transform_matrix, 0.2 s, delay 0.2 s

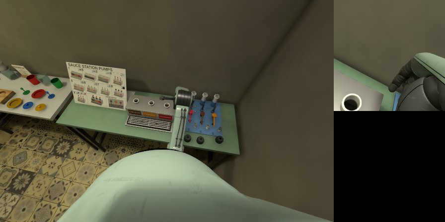R 616 -144 162, 12 9 -99, 92 -38 8, 38, tips 20 18 149, 20 98 150, 7 52 89, -14 48 80. Base. Head -8 56. Camera 100 -10 845, 55 -8 -83, -14 -99 0
matrix: 0.368 0.922 0.120 0.616 0.921 -0.379 0.091 -0.144 0.129 0.077 -0.989 0.162; gripper: 0.038; thumb: 0.020 0.018 0.149; index: 0.020 0.098 0.150; middle: 0.007 0.052 0.089; ring: -0.014 0.048 0.080
base: 0.000 0.000 0.000
head: -0.141 0.977

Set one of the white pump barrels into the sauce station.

matrix: 0.748 0.641 0.172 0.662 0.639 -0.765 0.077 -0.224 0.181 0.052 -0.982 0.156; gripper: 0.031; thumb: 0.020 0.021 0.149; index: 0.020 0.091 0.150; middle: 0.007 0.052 0.090; ring: -0.014 0.048 0.079
